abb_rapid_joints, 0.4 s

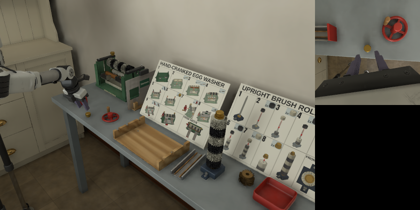R joints 82 96 -107 140 -106 56 20, 591 -26 852, 26 22 -94, 66 -75 0, 42. Torso joints 657. Base. Camera 572 -1267 1529, 27 83 -49, 95 -32 0
MoveAbsJ [82.0,95.9,-107.0,139.9,-106.3,55.7,20.2], vmax, fine, tool0;
g_MoveTo 41.5;
Set_torso [656.5];
Set_base [0.0,0.0,0.0];

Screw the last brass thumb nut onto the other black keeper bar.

MoveAbsJ [79.3,92.9,-111.0,137.4,-111.4,55.2,21.8], vmax, fine, tool0;
